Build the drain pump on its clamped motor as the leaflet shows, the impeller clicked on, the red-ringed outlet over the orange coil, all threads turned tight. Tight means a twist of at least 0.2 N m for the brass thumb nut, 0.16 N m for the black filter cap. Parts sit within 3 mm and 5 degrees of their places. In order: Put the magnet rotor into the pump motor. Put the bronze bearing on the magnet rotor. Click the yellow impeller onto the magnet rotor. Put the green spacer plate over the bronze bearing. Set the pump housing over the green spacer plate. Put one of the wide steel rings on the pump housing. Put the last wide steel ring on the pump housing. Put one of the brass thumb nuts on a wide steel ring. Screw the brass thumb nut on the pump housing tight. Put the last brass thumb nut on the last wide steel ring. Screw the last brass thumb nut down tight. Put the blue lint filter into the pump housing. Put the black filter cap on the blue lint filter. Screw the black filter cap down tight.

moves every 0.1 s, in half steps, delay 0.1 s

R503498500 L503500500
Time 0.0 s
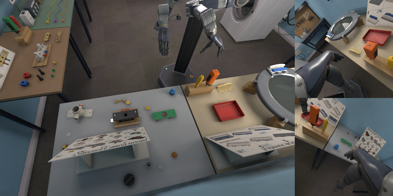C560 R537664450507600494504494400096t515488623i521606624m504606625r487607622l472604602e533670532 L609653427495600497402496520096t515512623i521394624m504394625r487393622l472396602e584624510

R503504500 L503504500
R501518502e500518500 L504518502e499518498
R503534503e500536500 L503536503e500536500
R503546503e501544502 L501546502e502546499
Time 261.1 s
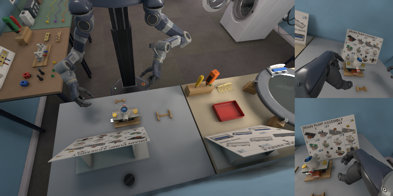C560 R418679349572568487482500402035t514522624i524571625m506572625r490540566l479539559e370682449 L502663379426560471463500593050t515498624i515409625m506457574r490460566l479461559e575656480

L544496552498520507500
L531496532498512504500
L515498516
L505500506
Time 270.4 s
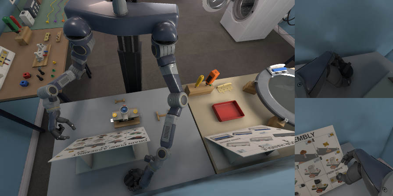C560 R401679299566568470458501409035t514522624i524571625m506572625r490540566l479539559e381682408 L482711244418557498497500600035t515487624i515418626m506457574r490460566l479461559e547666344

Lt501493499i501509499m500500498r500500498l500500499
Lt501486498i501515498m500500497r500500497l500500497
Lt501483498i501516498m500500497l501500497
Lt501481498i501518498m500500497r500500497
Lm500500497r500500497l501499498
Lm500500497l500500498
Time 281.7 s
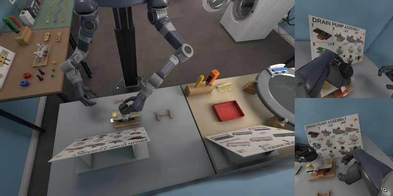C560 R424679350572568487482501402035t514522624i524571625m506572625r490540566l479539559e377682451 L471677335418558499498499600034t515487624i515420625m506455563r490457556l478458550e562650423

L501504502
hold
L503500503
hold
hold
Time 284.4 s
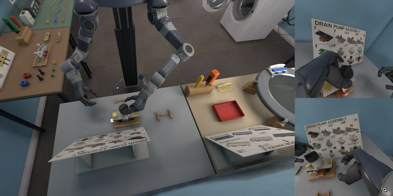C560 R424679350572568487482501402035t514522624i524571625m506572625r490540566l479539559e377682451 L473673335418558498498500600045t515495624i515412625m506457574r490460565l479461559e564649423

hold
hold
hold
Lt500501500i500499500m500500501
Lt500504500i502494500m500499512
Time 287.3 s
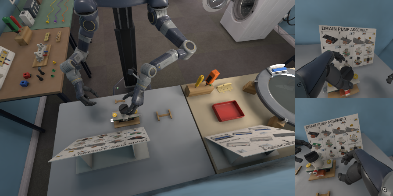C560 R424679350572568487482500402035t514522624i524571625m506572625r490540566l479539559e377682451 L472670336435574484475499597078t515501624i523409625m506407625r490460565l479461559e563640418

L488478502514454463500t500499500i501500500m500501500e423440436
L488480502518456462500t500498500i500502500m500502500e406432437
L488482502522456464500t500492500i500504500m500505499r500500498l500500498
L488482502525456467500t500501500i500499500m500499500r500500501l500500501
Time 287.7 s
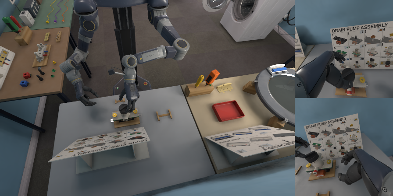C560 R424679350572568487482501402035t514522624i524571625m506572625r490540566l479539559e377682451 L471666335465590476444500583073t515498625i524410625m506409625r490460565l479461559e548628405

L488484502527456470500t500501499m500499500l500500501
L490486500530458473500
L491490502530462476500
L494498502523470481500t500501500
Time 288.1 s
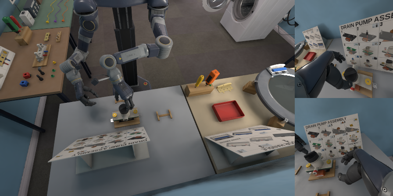C560 R424679350572568487482501402035t514522624i524571625m506572625r490540566l479539559e377682451 L470663335491599489421500561073t515497624i524409625m506409625r490460566l479461560e523619398

L496504501518478488500
L500508503511486494500
L503508503
L503506503
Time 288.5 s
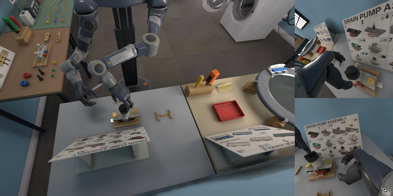C560 R424679350572568487482501402035t514522624i524571625m506572625r490540566l479539559e377682451 L469665335500600500412500548074t515498624i524409625m506409625r490460566l479461560e506617399

L503504503
L501502502500500500500
hold
hold
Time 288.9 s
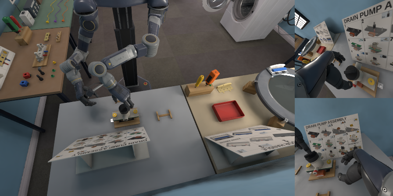C560 R424679350572568487482501402035t514522624i524571625m506572625r490540566l479539559e377682451 L469666335500600500412500548074t515498624i524409625m506409625r490460566l479461560e505618399

hold
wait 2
L501506504
L501514504
L503528503
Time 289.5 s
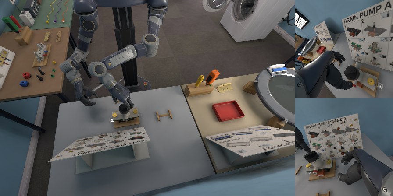C560 R424679350572568487482501402035t514522624i524571625m506572625r490540566l479539559e377682451 L469666335500600500412500548074t515498624i524409625m506409625r490460566l479461560e505618399

L503540503
L503544503e494514499
L503538503e496514501
L503524503500500500500e496510501
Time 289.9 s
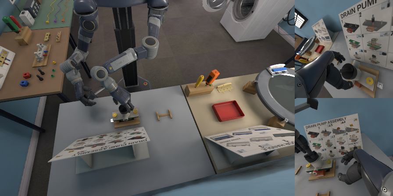C560 R424679350572568487482501402035t514522624i524571625m506572625r490540566l479539559e377682451 L469674335500600500412500548074t515498624i524409625m506409625r490460566l479461560e505622400

L503512503e493510501
L503504503e494506499
hold
hold
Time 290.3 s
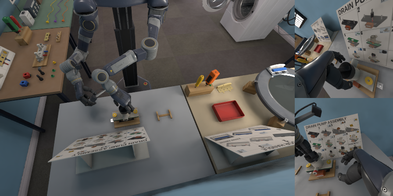C560 R424679350572568487482500402035t514522624i524571625m506572625r490540566l479539559e377682451 L469678335500600500412500548074t515498624i524409625m506409625r490460566l479461560e505624400

hold
hold
Lt500495500i500504500m500504500
L503498503500502500500t500487500i500512500m500512500
L503498503500518500500i500512500m500512500
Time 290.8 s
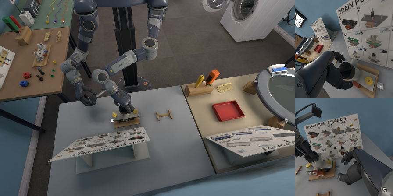C560 R424679350572568487482501402035t514522624i524571625m506572625r490540566l479539559e377682451 L469678335500600500413500549065t515493624i524414625m506413625r490460566l479461560e505624400

L503500503500540500500t500488500i500512500m500512500
L504500502500568500500t500498500i499500500m499500500e586498495
L504500502500590500500t500490499i499503499m500502499r500500498l500500498
L503500503500602500500t501481497i499506499m500505498r500500497
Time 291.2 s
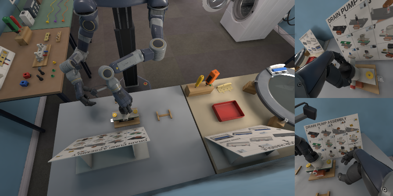C560 R424679350572568487482501402035t514522624i524571625m506572625r490540566l479539559e377682451 L469678335501600500437500578054t516489625i523420626m506420625r490460566l479461560e516624399

L503500503501606502500t500479497i500509499m500508498l501500497e609506518
L503500503500604503500t500478496i500512499m500511498r500500497
L503500503500602503500i499513499m500512498r500500497l501499497e577510523
L501498502498594501500e558504521
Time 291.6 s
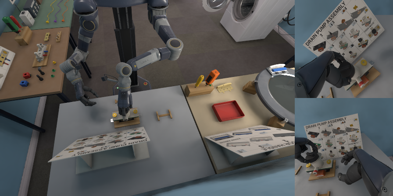C560 R424679350572568487482501402035t514522624i524571625m506572625r490540566l479539559e377682451 L469678335500600500510500599051t516485624i524419625m506420625r490460563l479461557e538625402

L501498502498582501500r500500497l500500498
L503500503501576502500l500500498
L503500503501576502500r500500497l500500498
L503500503500578500500
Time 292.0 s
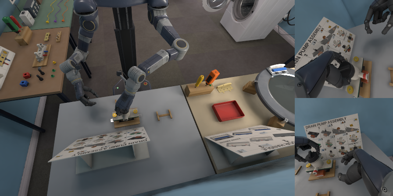C560 R424679350572568487482501402035t514522624i524571625m506572625r490540566l479539559e377682451 L469678335500600500567500575050t516485624i523419625m506420625r491460559l479460554e547628405

L503500503500580500500r499499498l500499498
L503500503503584500500e442502482
L501500504501576502500
L501498504501544502500r500499499l500499499
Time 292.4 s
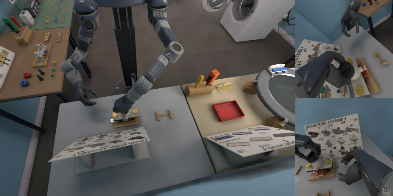C560 R424679350572568487482501402035t514522624i524571625m506572625r490540566l479539559e377682451 L469679335500600500597500523050t515485624i523419625m506420625r490459557l479459552e540632403

hold
L502498506500502500500
Li500513498r500498499
hold
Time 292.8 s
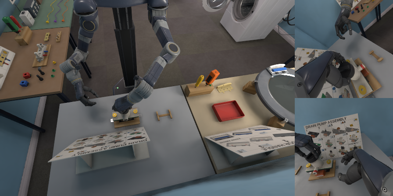C560 R424679350572568487482501402035t514522624i524571625m506572625r490540566l479539559e377682451 L469679335499600500599501511050t514485624i523420626m506420625r490458556l478458551e534631401

Lt501486498i500508499m500508498r500499500
Lt500497500i499502500m500502500r500501500
Lt500501500i499499500m500499500
Lt500502500i499497500m500498500r500501500
Lt501503500i500496500m500497500
Lt501506500i500495500m500495500r500501501l500500501
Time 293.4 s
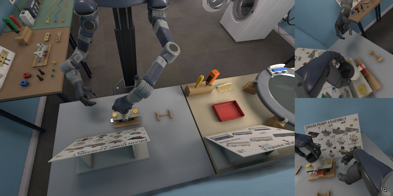C560 R424679350572568487482501402035t514522624i524571625m506572625r490540566l479539559e377682451 L469679335499600500599501511056t514488624i523417625m506417625r490458556l478458551e534631402

Lt501505500m500495500r500501502l500502504
Li500499500m500497500r500501506l500501503
L501498502500494500500l501502505
L501498502500476500500l500500503
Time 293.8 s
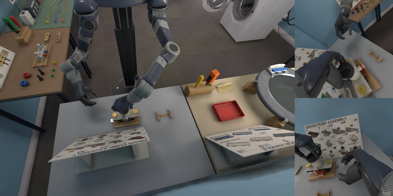C560 R424679350572568487482501402035t514522624i524571625m506572625r490540566l479539559e377682451 L469679335500600500599500513064t515493624i523413625m506413625r490460561l478460555e535631402

L503500503500456500500m500501500r500500502l500500503
L503500503500438500500r500500502l500500502
L503498503500426500500e547486514
L501498504500422500500r500500502
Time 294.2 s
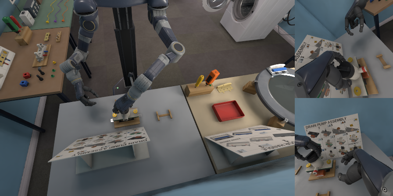C560 R424679350572568487482501402035t514522624i524571625m506572625r490540566l479539559e377682451 L469679335500600500588500547064t515493624i523414625m506414625r490460563l478460558e542632404

L500498503500422500500r500500502l501500501e517484505
L500498503500422500500e493518501
L500500503500416500500e476528496
L501500502498410501500l500501501
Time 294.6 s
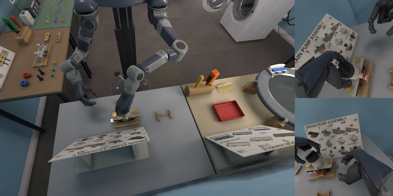C560 R424679350572568487482501402035t514522624i524571625m506572625r490540566l479539559e378682451 L469679336500600500547500588064t515493624i523414625m506414625r490460565l479460559e546630405

L500498500500402500500
L500498500500396500500e419488475
L500498503500392500500
L503498503502392499500e388486482
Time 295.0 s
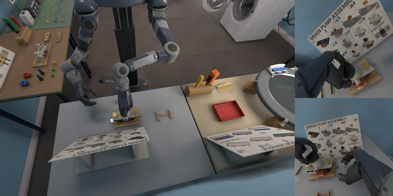C560 R424679350572568487482501402035t514522624i524571625m506572625r490540566l479539559e377682451 L469679335499600500475500597064t515493624i523414625m506414625r490460566l479461560e535631402

L501500504502396499500
L501498504500404497500
L502500506502428499500
L502500506502466499500
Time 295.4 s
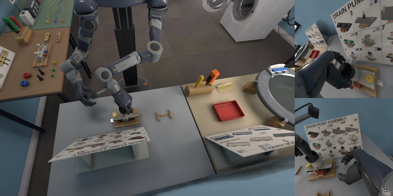C560 R424679350572568487482501402035t514522624i524571625m506572625r490540566l479539559e377682451 L469679335500600499414500551064t515493624i523414625m506414625r490460566l479461560e507628400

hold
L504498505
Lt500491500i500508500m500508500
Lt500488500i500511500m500512500
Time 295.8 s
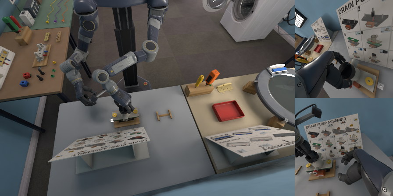C560 R424679350572568487482500402035t514522624i524571625m506572625r490540566l479539559e377682451 L470679335500600500412500548061t515492624i523415626m506415625r490460566l479461560e505628400

Lt500498500i500503500m500504500
Lt501495500i500498500m500498499l500500499
Lt501487499i500502500m500502499r500500497l500500497
Lt502478497i499507499m500507498l501500497
L503498503500510500500r500500497
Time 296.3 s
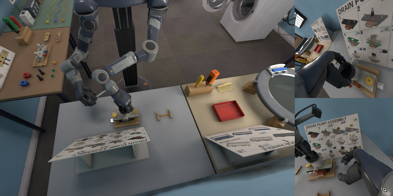C560 R424679350572568487482501402035t514522624i524571625m506572625r490540566l479539559e377682451 L469679336500600500412500548053t515487624i523419626m506420625r490460564l479461558e505628400

L504498502500528500500t501477496i499511499m500511498r500500497l501499497
L504498499500554500500i500512499e570500495
L504498499500580500500r500500497
L504500502500596500500r500500497l500500498
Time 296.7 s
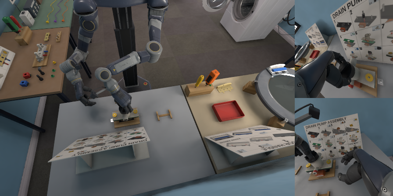C560 R424679350572568487482501402035t514522624i524571625m506572625r490540566l479539559e377682451 L469679335501600500425500566051t515486624i523420625m506420625r491460561l479460555e513629399

L504500502500604503500e611512514
L503500503501608502500i499510499r499499497l500500498
L503500503500606500500
L501500504498600501500e569504522
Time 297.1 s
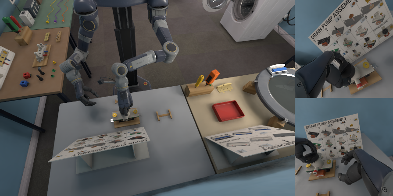C560 R424679350572568487482501402035t514522624i524571625m506572625r490540566l479539559e378682451 L469679335501600500501500600051t515486624i524420626m506421625r490459558l479460553e539632403

L501500504500590503500t501477496r500499499l500499499
L501498504501582502500
L501498504501580502500e505516506
L501500504498582501500m500512497r500498499l500499499
